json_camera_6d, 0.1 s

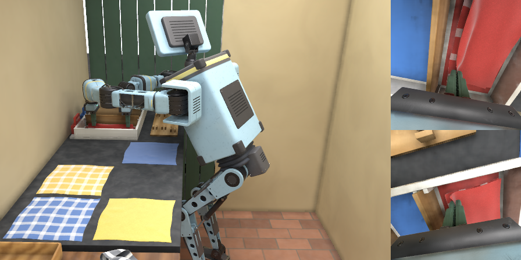R -374 -29 2060, -2 93 36, 2 36 -93, 2. L -564 -37 2057, -3 93 37, 1 37 -93, 2. Base. Camera 1569, 3 -93 -36
{"right": {"position": [-0.374, -0.029, 2.060], "rotation": [1.000, 0.010, 0.023, 0.018, 0.362, -0.932], "gripper": 0.002}, "left": {"position": [-0.564, -0.037, 2.057], "rotation": [1.000, 0.025, 0.018, 0.007, 0.375, -0.927], "gripper": 0.002}, "base": [0.000, 0.000, 0.000]}

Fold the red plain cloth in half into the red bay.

{"right": {"position": [-0.375, -0.027, 2.065], "rotation": [1.000, 0.010, 0.023, 0.018, 0.362, -0.932], "gripper": 0.003}, "left": {"position": [-0.564, -0.035, 2.061], "rotation": [1.000, 0.026, 0.018, 0.007, 0.375, -0.927], "gripper": 0.002}, "base": [0.000, 0.000, 0.000]}
